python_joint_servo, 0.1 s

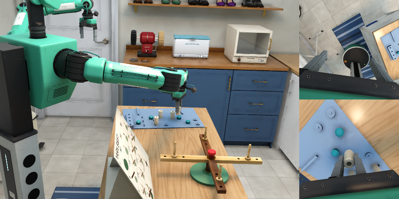R joints 77 52 -90 78 -95 78 -77, 652 -403 91, 0 0 -100, -98 -22 0, 25. L joints 121 43 -103 96 -67 98 -129, 568 251 431, 0 0 -100, 0 -100 0, 110. Torso joints 727. Base. Camera -814 -1265 818, 75 55 -37, 60 -80 4
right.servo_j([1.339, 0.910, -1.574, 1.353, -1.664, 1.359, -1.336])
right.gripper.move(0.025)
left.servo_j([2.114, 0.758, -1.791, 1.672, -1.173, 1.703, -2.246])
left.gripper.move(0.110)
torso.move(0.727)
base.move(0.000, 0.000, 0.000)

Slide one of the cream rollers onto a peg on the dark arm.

right.servo_j([1.397, 0.972, -1.550, 1.419, -1.640, 1.439, -1.337])
right.gripper.move(0.001)
left.servo_j([2.115, 0.757, -1.791, 1.672, -1.173, 1.703, -2.245])
